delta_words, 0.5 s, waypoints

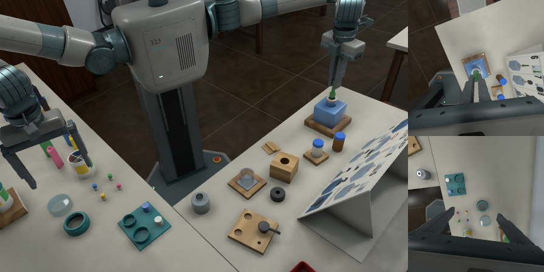R -431 574 544, 0 100 0, -90 0 -44, 128. L 377 652 934, 0 100 0, 52 0 -85, 11. Base. Camera 833, -7 67 74, 99 11 0

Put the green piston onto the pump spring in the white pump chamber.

R right 0 tipaway 0 L down 11 close 2 B500500500
